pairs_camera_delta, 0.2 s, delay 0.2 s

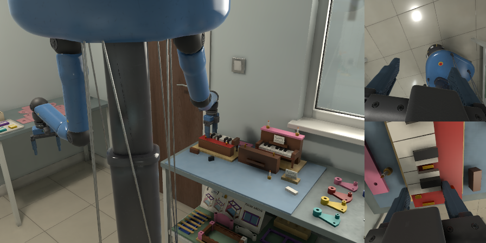R 169 71 1836, 2 93 37, -64 29 -71, 62. L -643 135 1496, 1 93 36, 92 -15 36, 94. Base. Camera 1563, -1 -93 -37

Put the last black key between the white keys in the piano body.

R: position x=-1 y=-22 z=-13 rotation rx=+0.0 ry=+0.7 rz=+0.3 | L: position x=+0 y=+0 z=+0 | base forward=+0 left=+0 turn_left=+0.0
